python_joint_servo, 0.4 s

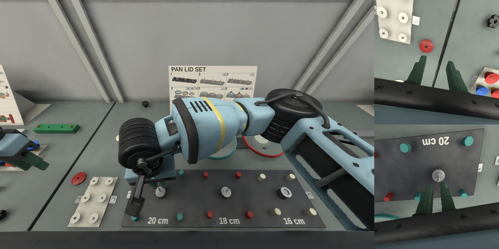R joints 112 -1 -90 108 -91 90 -78, 313 86 100, 0 -1 -100, -13 99 -1, 16. L joints 113 92 -82 124 94 -96 32, 348 451 147, 0 0 -100, 0 100 0, 40. Torso joints 433. Base. Head 0 46. Camera 180 2 495, 70 0 -72, 0 -100 0
right.servo_j([1.954, -0.024, -1.575, 1.886, -1.595, 1.579, -1.365])
right.gripper.move(0.016)
left.servo_j([1.964, 1.609, -1.426, 2.161, 1.641, -1.671, 0.555])
left.gripper.move(0.040)
torso.move(0.433)
base.move(0.000, 0.000, 0.000)
head.move(-0.001, 0.802)

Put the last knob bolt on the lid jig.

right.servo_j([1.953, -0.020, -1.575, 1.890, -1.596, 1.579, -1.364])
left.servo_j([1.965, 1.608, -1.425, 2.164, 1.641, -1.673, 0.559])
base.move(-0.008, -0.034, 0.000)
